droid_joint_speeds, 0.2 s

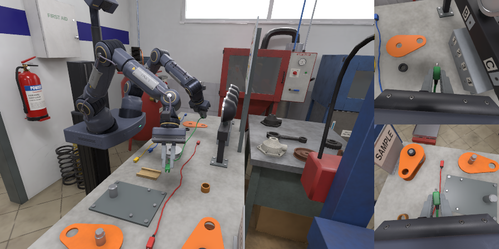R joints 1 39 -18 76 -50 51 85, 584 -469 141, 17 -55 -82, -96 -30 0, 15. L joints -34 58 -13 67 -44 77 114, 586 94 141, 18 55 -82, 95 -31 0, 15. Torso joints 539. Base. Camera 780 -970 490, -25 90 -36, 96 28 4

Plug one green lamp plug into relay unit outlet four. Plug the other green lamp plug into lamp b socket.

[-0.38, -0.32, 0.13, 0.47, -0.22, -0.07, -0.04, 1.00, 0.00, -0.39, 0.04, 0.40, -0.23, -0.32, -0.42, 1.00, 0.002, 0.000, 0.000, 0.00]
